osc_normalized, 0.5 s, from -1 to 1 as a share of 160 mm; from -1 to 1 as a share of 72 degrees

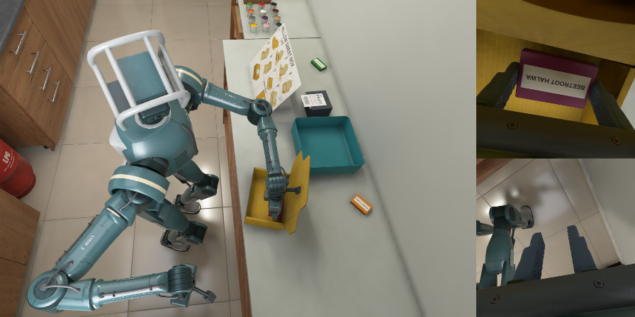R 247 -436 142, -1 0 -100, 1 -100 0, 30. L 499 -68 63, 18 0 -98, 2 -100 0, 83. Base. Camera 366 -499 1142, -5 49 -87, 98 20 6

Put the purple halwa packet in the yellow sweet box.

[0.000, 0.000, 0.000, 0.000, 0.000, 0.000, 0.46, 0.001, -0.002, -0.242, 0.000, 0.000, 0.000, -0.44, 0.000, 0.000, 0.000]
